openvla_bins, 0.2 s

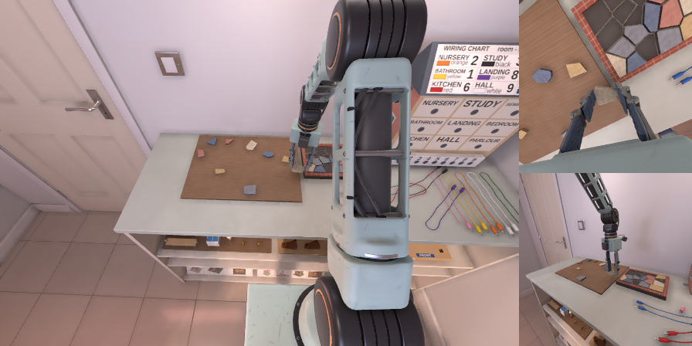R 156 -37 833, 1 63 77, 95 23 -20, 47. Base. Camera 707, 0 -62 -78

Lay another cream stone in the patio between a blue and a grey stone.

168 125 134 128 177 189 77 128 128 128
